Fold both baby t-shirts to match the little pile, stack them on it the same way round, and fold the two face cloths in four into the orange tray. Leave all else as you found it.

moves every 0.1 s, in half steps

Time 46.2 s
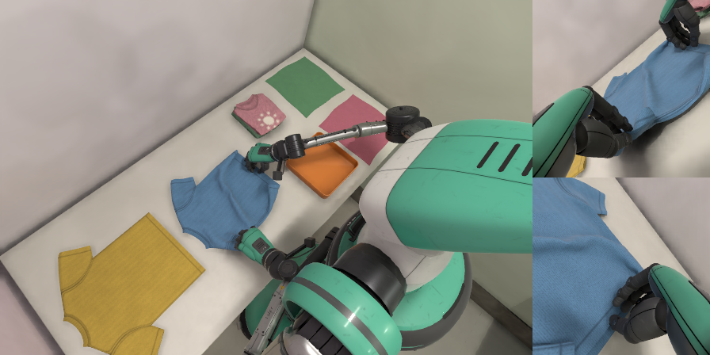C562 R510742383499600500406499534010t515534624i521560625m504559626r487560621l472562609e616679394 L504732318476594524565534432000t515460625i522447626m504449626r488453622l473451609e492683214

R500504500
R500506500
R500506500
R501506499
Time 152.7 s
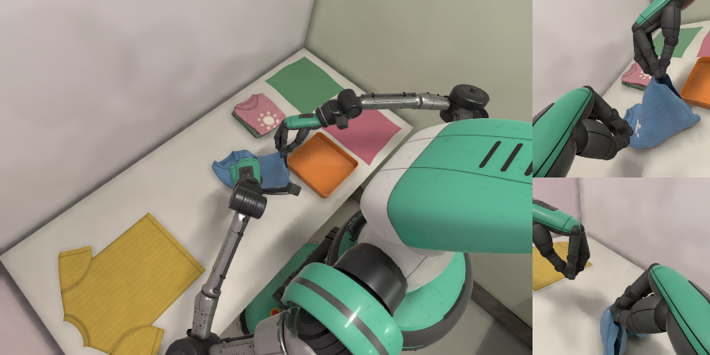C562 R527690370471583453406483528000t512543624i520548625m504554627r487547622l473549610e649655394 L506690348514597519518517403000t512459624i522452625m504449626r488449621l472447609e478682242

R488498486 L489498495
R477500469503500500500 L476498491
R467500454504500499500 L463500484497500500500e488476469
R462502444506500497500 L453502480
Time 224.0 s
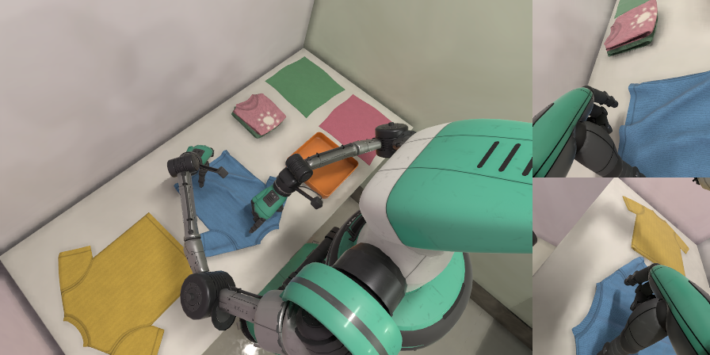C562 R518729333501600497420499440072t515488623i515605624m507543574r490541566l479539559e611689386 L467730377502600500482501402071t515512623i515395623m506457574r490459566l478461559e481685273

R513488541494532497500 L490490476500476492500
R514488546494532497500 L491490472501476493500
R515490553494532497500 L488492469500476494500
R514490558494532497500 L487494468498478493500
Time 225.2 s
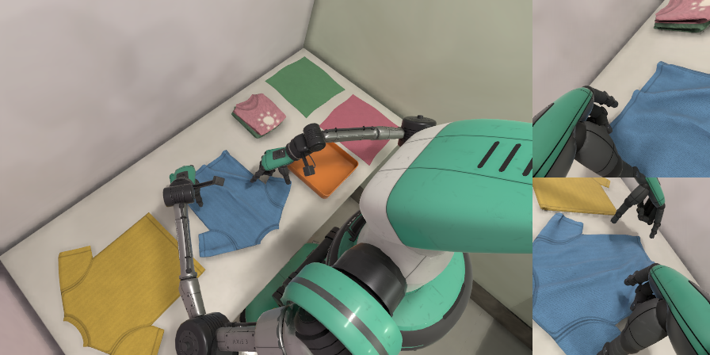C562 R520725365499598483400500504072t515488623i515605624m507543574r490541566l479539559e629683389 L461727358515599506532501405071t515512623i515395623m506457574r490459566l478461559e481688251

R477500533499532499500 L495502479500480494500
R469502532500532500500 L497502480500482497500
R461504535499532501500 L498502482501482499500
R457508536499534501500 L498504482501482499500
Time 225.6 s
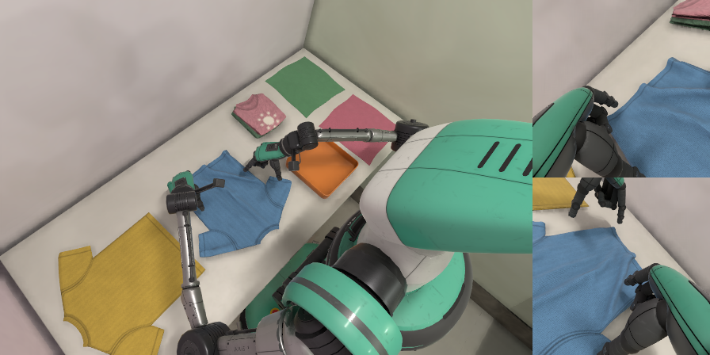C562 R513726372495598481404500527072t515488623i515605624m507543574r490541566l479539559e624686388 L461727354516598509545501411071t515512623i515395623m506457574r490459566l478461559e482689246

R454510536500534500500 L498508482500482497500
R454512536500532500500 L500508483499482499500
R455514535500532500500 L500510483500482500500
R460516533501532501500 L501512484501482499500
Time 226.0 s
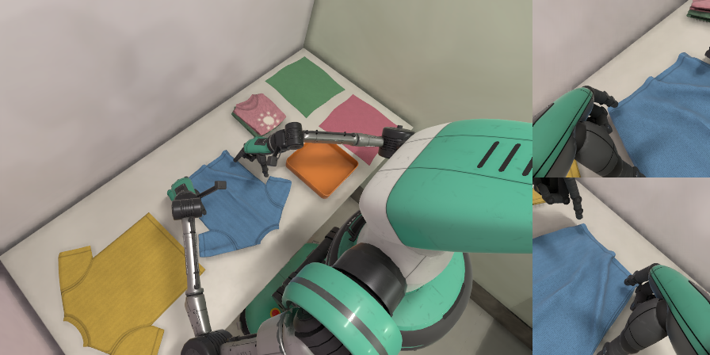C562 R503729379491598482413501548072t515488623i515605624m507543574r490541566l479539559e615691385 L461729350516598511556501417071t515512623i515395623m506457574r490459566l478461559e484690242

R464518529501534501500 L500514486501482499500
R471522522500534503500 L501514490501482499500
R480524514499532501500 L500516494500482500500e508506494
R489530509500526500500 L500524497499486499500
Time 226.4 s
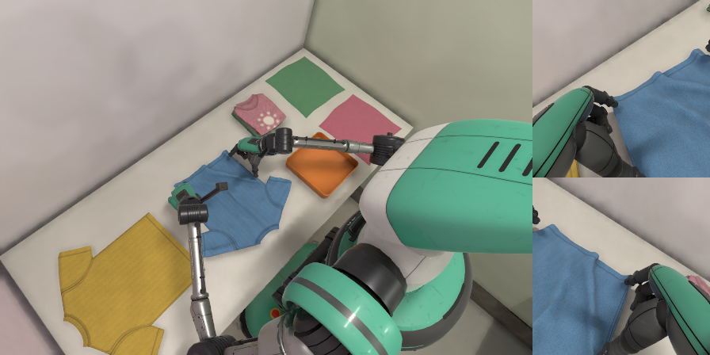C562 R498733383487598484426501567072t515488623i515605624m507543574r490541566l479539559e609695380 L461733349515598514566501425071t515512623i515395623m506457574r490459566l478461559e487692240

R496538504 L500536497
R499544499500506500500 L501544499500498500500
R501542499e503504494 L503542500
R501530499 L500530500
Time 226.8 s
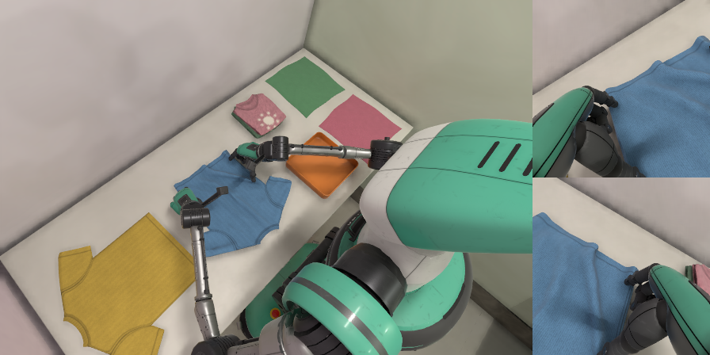C562 R497742383486598484429501570072t515488623i515605624m507543574r490541566l479539559e608697377 L461741349515598514567500426071t515512623i515395623m506457574r490459566l478461559e489694240

L500514500
R500504500
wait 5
R500500500 L500500500
R500502500 L500502500
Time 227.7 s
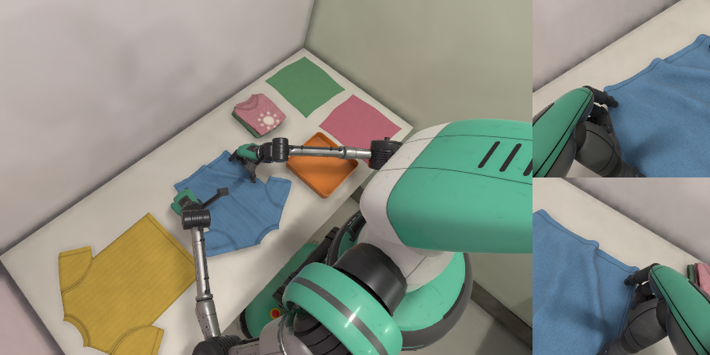C562 R497743384486598484429501570072t515488623i515605624m507543574r490541566l479539559e608697377 L461742349515598514567500426071t515512623i515395623m506457574r490459566l478461559e489694240

R500504500 L500504500
R500504497 L501504501
R500504497 L501504501
R499504499
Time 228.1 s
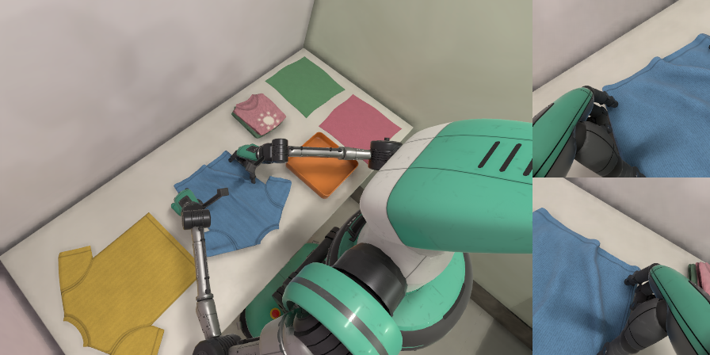C562 R497744383486598484429501570072t515488623i515605624m507543574r490541566l479539559e608697377 L461743349515598514567500426071t515512623i515395623m506457574r490459566l478461559e489694241

R500504500 L501502499
R500504500 L501504499
L500504500
Ri501500500
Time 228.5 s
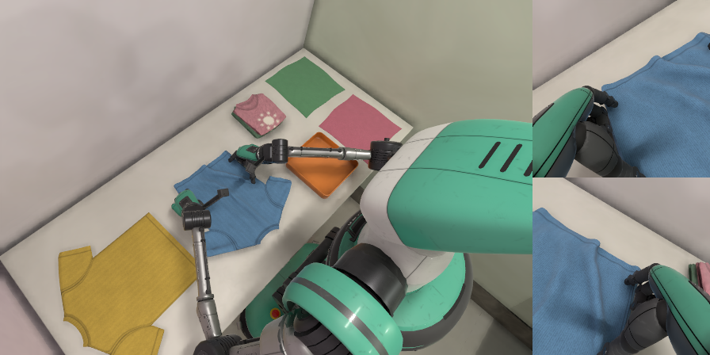C562 R497744383486598485429501570072t515487623i515605624m507543574r490541566l479539559e608697377 L461744349515598514567500426071t515512623i515395623m506457574r490459566l478461559e490695241

R500504500t501501500 L501502501
Ri501501500 L501504501
hold
hold
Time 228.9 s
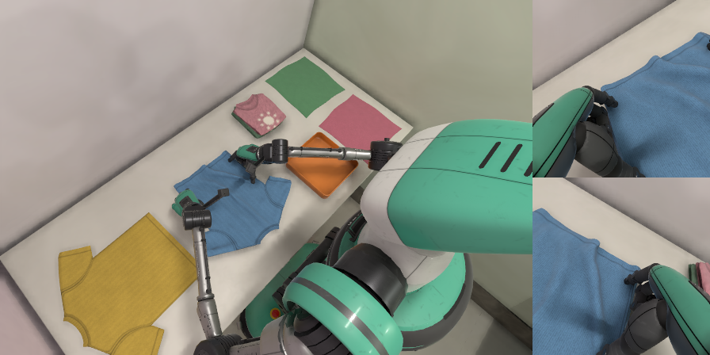C562 R497744383486598485429501570073t515488623i516607623m507543574r490541566l479539559e608697377 L461744349515598514567500426072t515512623i515394623m506457574r490459566l478461559e490695241

hold
Lt501500500
hold
Rt500501500i499499500 L499502499
R503504500 L497502497
R504504501 L496502496t500499500
R506504506 L494502494i501501500
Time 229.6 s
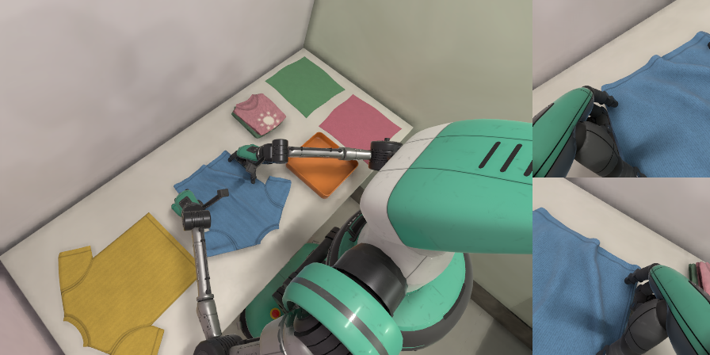C562 R497744383486598485429501570072t516488623i515607623m507543574r490541566l479539559e608697377 L461744348515598514567500426072t516513623i515394623m506457574r490459566l478461559e490695241

R507504507t499501500i499498501 L493502493i500503501
R509504508t499502500 L491504492t499498500i500504501
R509504508t499504501 L490504493t499496501i500505502
R510506510i500497501 L489504492i500506502
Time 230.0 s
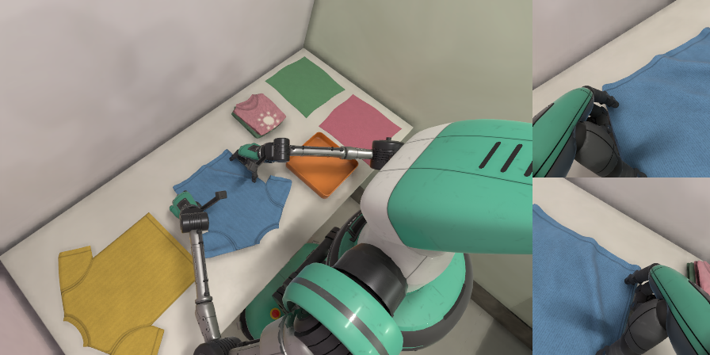C562 R498744385485598485429501570071t516490623i515607623m507543574r490541566l479539559e609697377 L459744347515598514567501426070t516511622i516396624m506457574r490459566l478461559e489694239

R509506508t499503501 L490504490i499506502
R507506507 L491506492i499506501
R506508506 L494506494t498498500i499505501
Rt498501500 Li499505501
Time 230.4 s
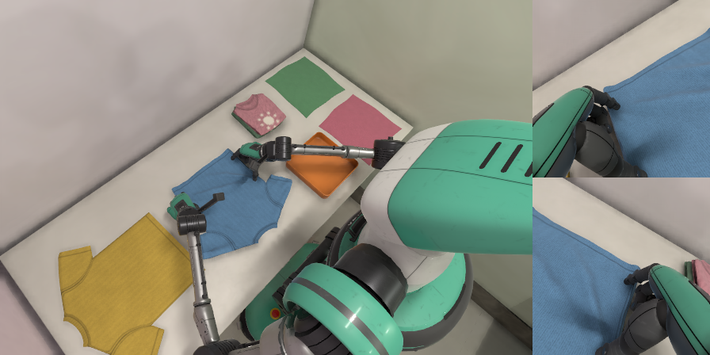C562 R499744386485598485429500570068t517491623i516605624m507543574r490541566l479539559e610696378 L458744346515598515567501426065t517509623i516400625m506457574r490459566l478461559e489693238

Ri499498500 Lt497499500
Rt497501500 Li498504501
R504508501501500499500 Li498504501
Li498504501
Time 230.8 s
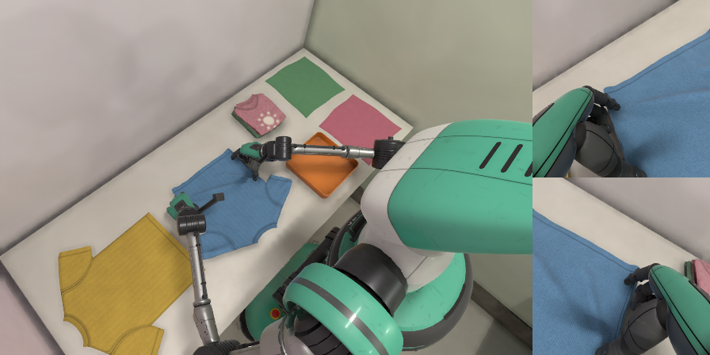C562 R500744386485598485429500570068t517491623i515605623m507543574r490541566l479539559e610696378 L458744346515598515567501426065t516509623i516401626m506457574r490459566l478461559e489693238

Rt496501500i499499500
Ri499497501
Ri499496501 Li499503500
Ri499494502 Li499502500
R501508501t496501500i500493502 Li499501500
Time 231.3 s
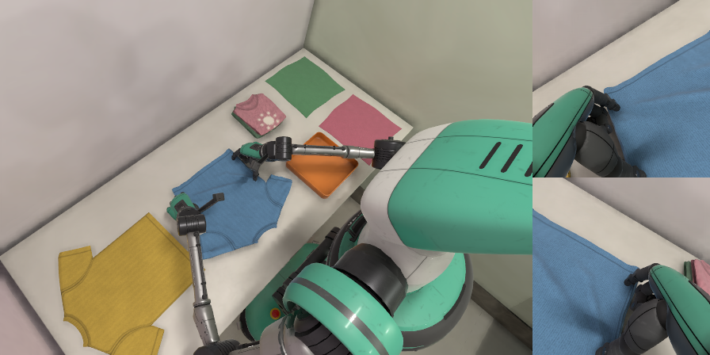C562 R500744386485598485429500570067t516491623i515603624m507543574r490541566l479539559e610696378 L458744346515598515567501426064t516508623i515401626m506457574r490459566l478461559e489693238

Ri500493502 Li499501500
Rt496501500i500492502
hold
Ri500493502
Ri501493502
Li499502501
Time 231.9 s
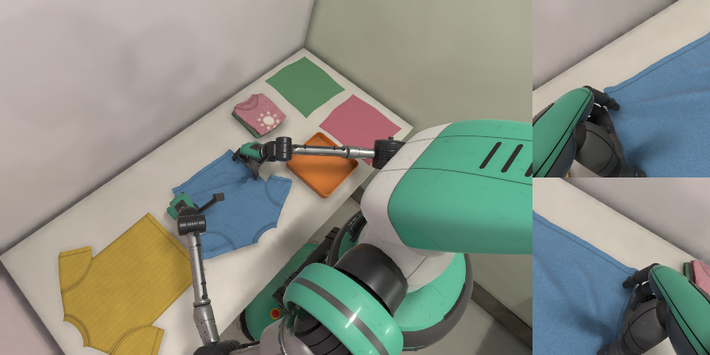C562 R499744386485598486429499570065t515491623i515599626m507543574r490541566l479539559e610696378 L458744346515598515567501426064t516508623i515401625m506457574r490459566l478461559e489693238

Ri500494501 Li499503501
R503508500t499510502i499492501 L499504499t498490502i499508501
R503498500t500514502i499491500 L499496499t500486502i500510500
R503486500t501516501i500490499 L499486499t500485501i500510500
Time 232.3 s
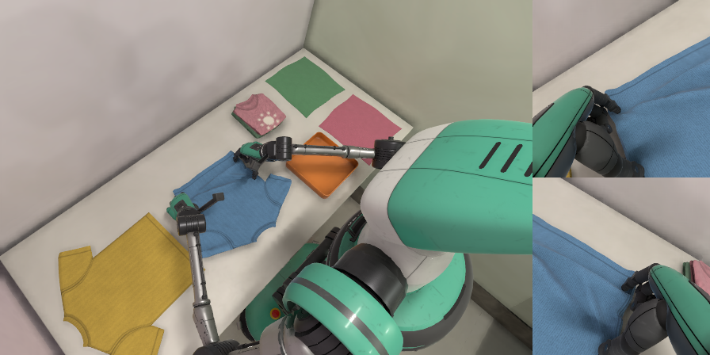C562 R500743386485598485429500570052t515500625i515591626m507543574r490541566l479539559e611696378 L458743345515598514567501426051t515499625i515409626m506457574r490459566l478461559e489693238

R501472501i500492499 L499470501t500489500i500508499
R501458499t500509499i500492499 L500458503t500491499i500508499
R503456497t500510500i500488500 L500456503t500490500i500509500
R506460497500496500500t500511500i500487500 L501460504499502501500t500490500i500512500
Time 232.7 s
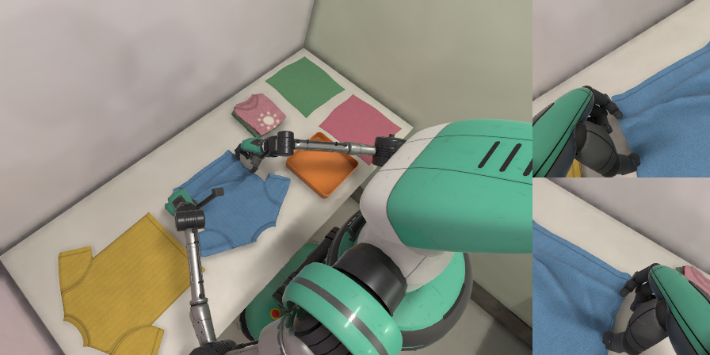C562 R500735386486598485429500570033t515513624i515579625m507543574r490541566l479539559e611695379 L458735346515598514567501426033t515486625i515419626m506457574r490459566l478461559e487692238

R510464498499492499500t500510500i500488500 L504466510496504504500t500490500i500512500
R516468498499490499500t500509500i500489500 L507470518494508506500t500491500i500512500
R524472498500488500500t500509500i500495500 L513474529494510506500t500491500i500506500
R532476495500486500500t500508500i500495500 L518474536493510507500t500495500i500506500
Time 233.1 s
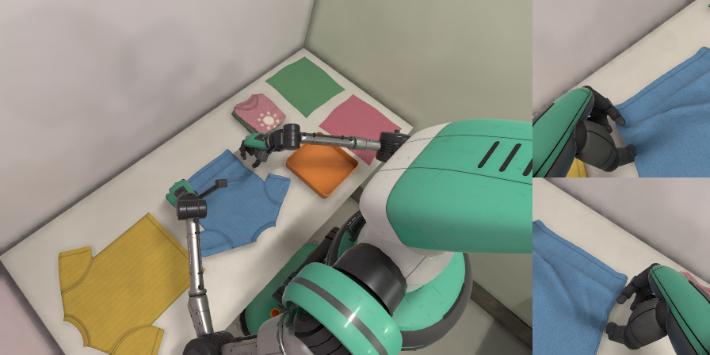C562 R504729385487598484424500565016t515524625i515568625m507543574r490541566l479539559e614693382 L459729350512599510563500422016t515475625i515431626m506457574r490459566l478461559e485691242

R540476496500486500500t501504499i501494499 L522476543493508507500t500496500
R542476496500486500500t501510497i502485496m500500497r500500498l500500498 L524476550494508509500t500497499i500505499
R545480496499486499500t500501500i500499500m499500500r500499500l500500501 L526480553494510509500t500489497i501512497m500500498r500500498l501500499
R545484496499488499500t500506499i500497499m500500499r500500499l500500499 L528482555494510509500t500498499i500503499m500499500r500500501l501500500
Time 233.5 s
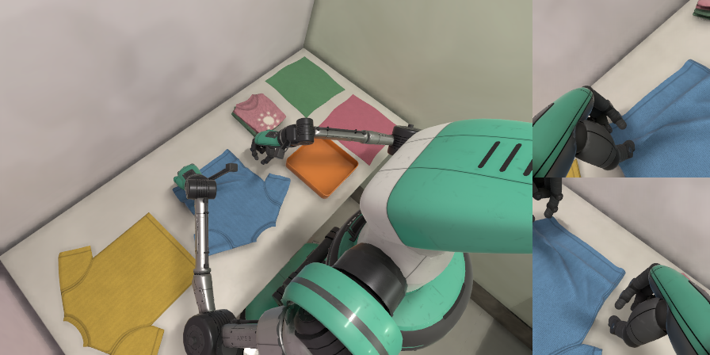C562 R513725385489598483418501557006t516531623i516559624m506543573r490540565l479539559e623689385 L464725360507600504558500419005t515468623i516440624m506457573r490459565l479461559e484691253

R544486495500488500500t499497501i498508502m500500502r500500501l500500501 L529486556493508507500t500501501i500497501m500500501
R541488492500486500500i499505501 L529488556493508507500m500500501
R538492492499486499500 L529492553494508509500
R534496491499488499500t500498501 L526496548494508509500
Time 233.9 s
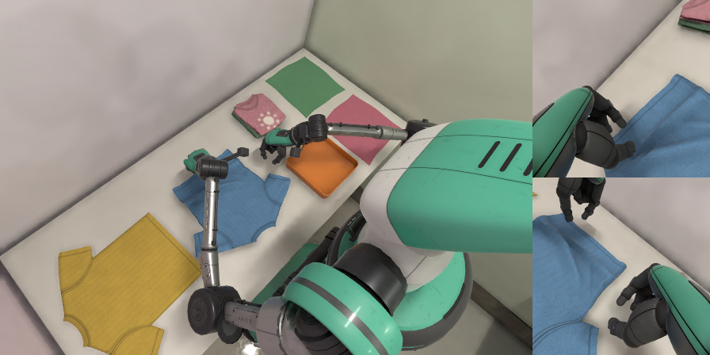C562 R521723384491598482413501549010t515529624i515565625m507544574r490540566l478539559e632684387 L469723371502600499554499416011t515472625i516435626m506456574r490460566l479461559e485691266

R531500488500488500500 L528500546494506509500
R527500487500488500500e530476507 L528500546496506510500
R527502487501490499500 L529502548496504510500
R528504485501490499500 L531506549496504510500
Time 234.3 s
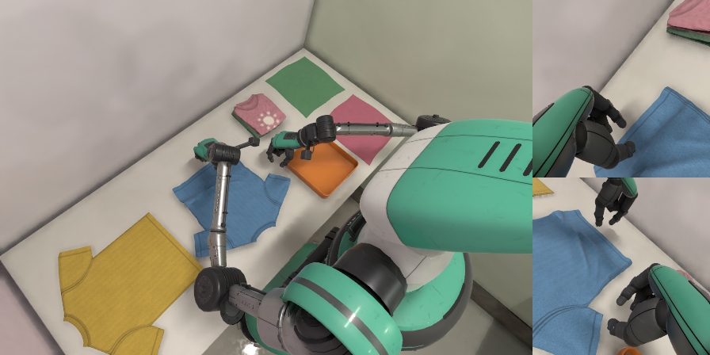C562 R527723381492598482409501542011t515528625i515565625m507544574r490540566l478539559e638680388 L474724381495600495551498414011t515472625i516435626m506456574r490460566l479461559e487690277

R528508485501490499500 L531508549496504510500
R525508485500488500500 L529506548496504510500
R522510485500488500500 L529508545496504510500
R521510487501490499500 L529510542496504510500e521484545
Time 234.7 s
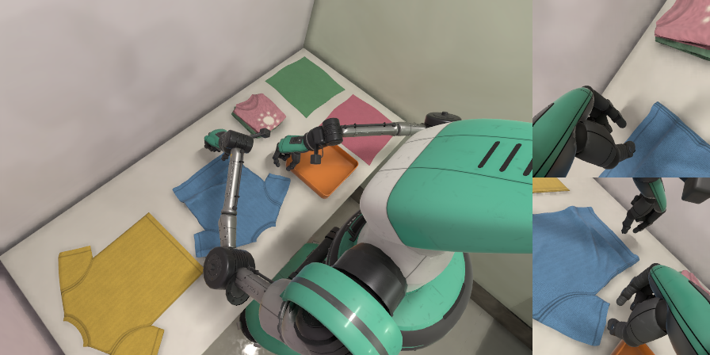C562 R532725378494598483406500535011t515528625i515565625m507544574r490540566l478539559e643676388 L480726391488599492548498412011t515472625i516435626m506456574r490460566l479461559e492687288

R520512488501490499500 L529514539496502510500e521484542
R515514493501490499500 L527514535496502510500
R511520494500490500500 L526520528496502510500
R507524496500492500500 L523524522497502509500
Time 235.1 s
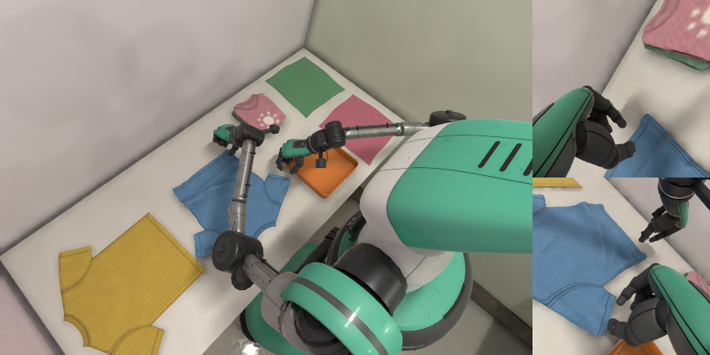C562 R535728377496598483404501528011t515528625i515565625m507544574r490540566l478539559e645674388 L485729398482598488547498412011t515472625i516435626m506456574r490460566l479461559e496685296

R506532497500494500500 L519532518497502509500
R503534497 L517534514497502509500
R501532499500498500500 L513532510497500506500
R501526499500498500500 L509524506499500504500e507494510
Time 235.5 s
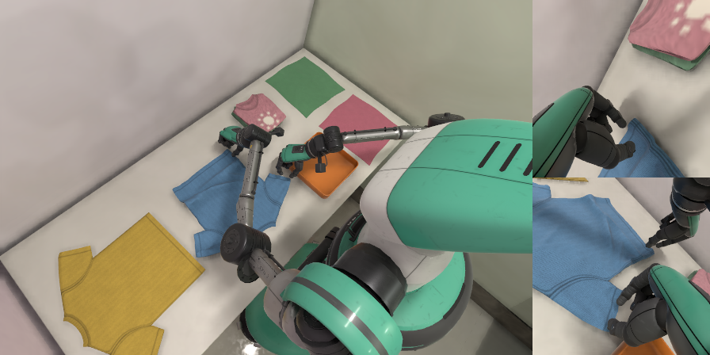C562 R536735376496598483403501526011t515528625i515565625m507544574r490540566l478539559e646675387 L488736400477596486546498411011t515472625i516435626m506456574r490460566l479461559e501684300

L504514504
R500504500
hold
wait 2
R500500500 L499500499
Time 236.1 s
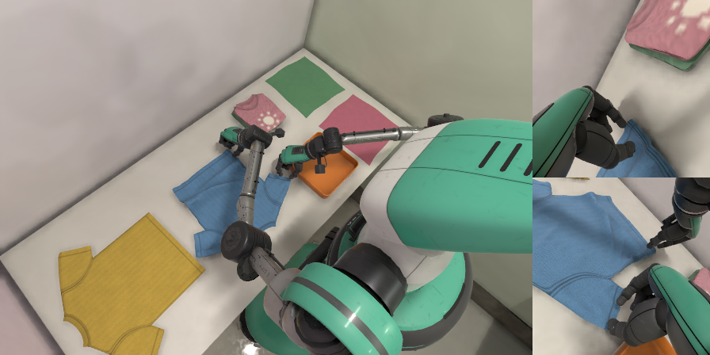C562 R536736376496598483403501526011t515528625i515565625m507544574r490540566l478539559e646676386 L488737401476596486546499411011t515472625i516435626m506456574r490460566l479461559e501684301

R497506500 L500506497
R496514501 L499512496e493496499
R494518500 L499516496e492494500
R496518501 L494516497e492494500
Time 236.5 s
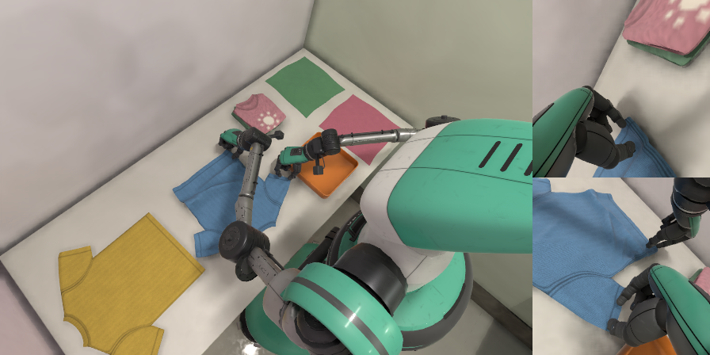C562 R535739377496598483403501525011t515528625i515565625m507544574r490540566l478539559e645677386 L488739400476596486546499411011t515472625i516435626m506456574r490460566l479461559e500683301

R494518500 L497516497e497500500
R496516501 L497514497e499502499
R496510501 L500508497
hold
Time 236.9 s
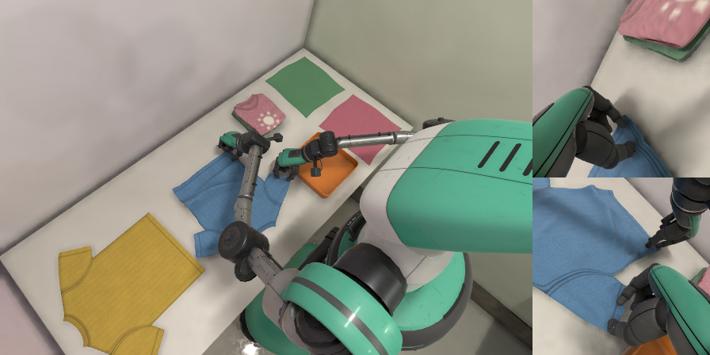C562 R534742377496598483403501525011t515528625i515565625m507544574r490540566l478539559e643679385 L487742400477596486546499411011t515472625i516435626m506456574r490460566l479461559e500683300

R500500500
hold
L500500500
R500502500 L500502500
R500504500 L500504500
R500506497 L499504499
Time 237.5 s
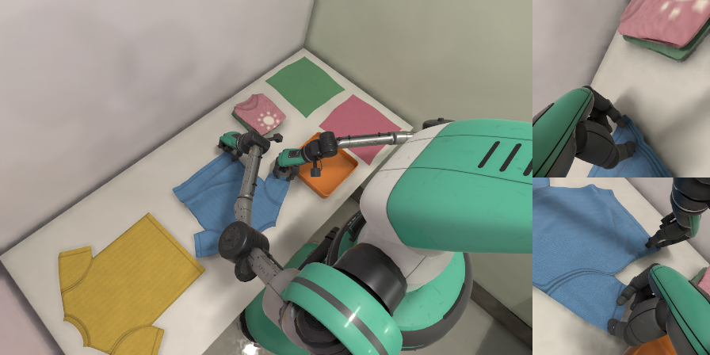C562 R534742377496598483403501526011t515528625i515565625m507544574r490540566l478539559e643680385 L487742400477596486546499411011t515472625i516435626m506456574r490460566l479461559e500683300

R500506497 L499504499
R500506497 L499504499
R500506500 L499506499
R500506500 L499506499
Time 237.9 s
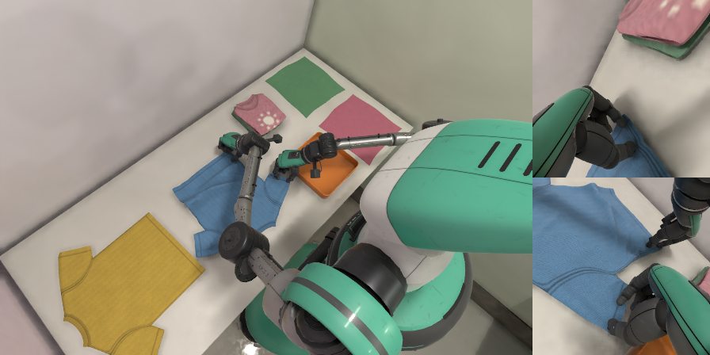C562 R534743377496598483403501526011t515528625i515565625m507544574r490540566l478539559e643680385 L487743400476596487546499411011t515472625i516435626m506456574r490460566l479461559e500684300

R499506499 Li499500500
L499506499
hold
R501506499 Li500499500
hold
Lt500499499
Ri500502501
Ri499502501
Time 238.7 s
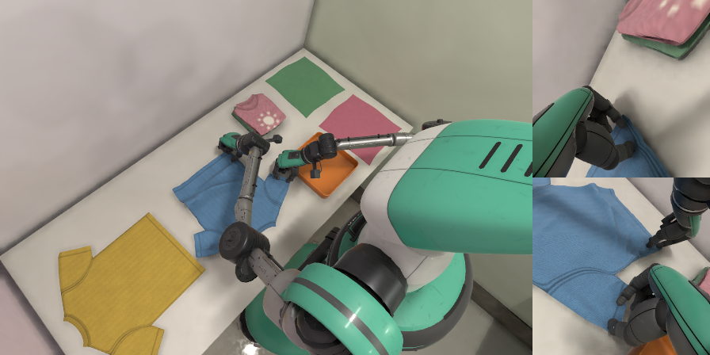C562 R534743376496598483403500526011t515528625i515564625m507544574r490540566l478539559e643680385 L487743400476596487546499411010t515471624i515435625m506456574r490460566l479461559e500684300

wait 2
Rt500503500i500498501 Lt500499500i500502500
Rt500506500i501495500 L499506499t500497500i500504500
R501506501i501494500
Rt500505500i501492500 Lt500497500i501505500
